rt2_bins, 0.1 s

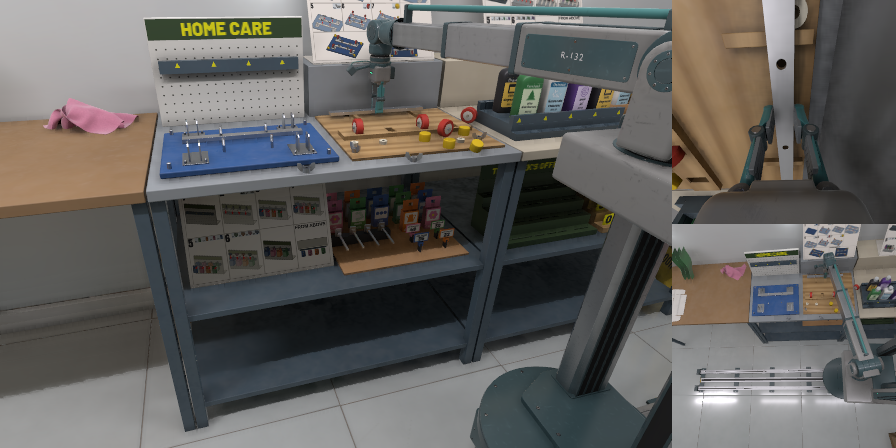R 241 -847 833, 0 0 -100, 2 -100 0, 23. Base. Camera 744 518 1202, -23 -84 -49, -97 25 1

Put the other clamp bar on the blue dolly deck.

0 129 128 139 128 128 128 255 128 128 128
